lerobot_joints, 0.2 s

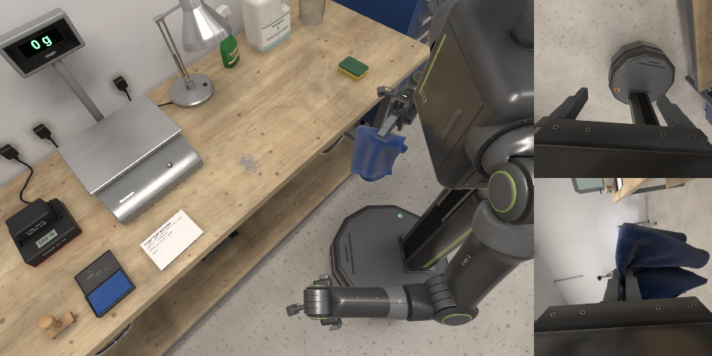R joints -59 1 138 93 -64 -2, 189 -103 1006, 61 78 -13, -13 -6 -99, 8. L joints 0 15 91 26 -106 10, 331 297 742, -27 -17 -95, 17 -98 13, 110. Torso joints 796. Camera 444 473 1743, 8 -51 -85, -100 -2 -8
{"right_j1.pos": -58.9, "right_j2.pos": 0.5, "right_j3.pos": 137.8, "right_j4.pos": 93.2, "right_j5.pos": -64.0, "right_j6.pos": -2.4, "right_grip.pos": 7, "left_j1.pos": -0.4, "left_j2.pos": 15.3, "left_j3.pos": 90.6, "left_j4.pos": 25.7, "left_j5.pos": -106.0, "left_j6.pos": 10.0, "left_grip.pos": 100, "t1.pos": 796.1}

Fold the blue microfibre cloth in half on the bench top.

{"right_j1.pos": -58.9, "right_j2.pos": 0.5, "right_j3.pos": 137.6, "right_j4.pos": 93.6, "right_j5.pos": -64.0, "right_j6.pos": -2.5, "right_grip.pos": 4, "left_j1.pos": -0.4, "left_j2.pos": 15.3, "left_j3.pos": 90.6, "left_j4.pos": 25.8, "left_j5.pos": -106.0, "left_j6.pos": 10.0, "left_grip.pos": 100, "t1.pos": 796.1}
